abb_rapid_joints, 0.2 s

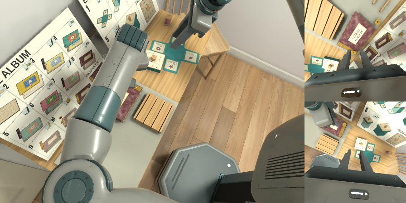R joints 107 46 -88 125 -88 91 57, 542 -200 240, 28 1 -96, 36 -93 10, 35. L joints 89 14 -88 92 -100 85 -146, 651 -31 109, 19 -9 -98, 68 73 7, 35. Torso joints 641. Base. Camera 433 277 732, 11 -42 -90, -86 -50 13
T_ROB_R: MoveAbsJ [107.0,46.1,-87.6,125.3,-88.3,91.5,57.1], vmax, fine, tool0;
T_ROB_R: g_MoveTo 34.8;
T_ROB_L: MoveAbsJ [89.4,14.4,-87.9,91.9,-100.4,84.7,-145.6], vmax, fine, tool0;
T_ROB_L: g_MoveTo 35.3;
Set_torso [640.8];
Set_base [0.0,0.0,0.0];

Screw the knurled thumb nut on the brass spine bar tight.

T_ROB_R: MoveAbsJ [102.6,40.1,-89.4,117.5,-89.8,90.1,45.8], vmax, fine, tool0;
T_ROB_L: MoveAbsJ [88.9,21.2,-87.6,104.9,-107.3,81.9,-134.7], vmax, fine, tool0;
T_ROB_L: g_MoveTo 0.3;
Set_base [0.0,0.2,0.0];
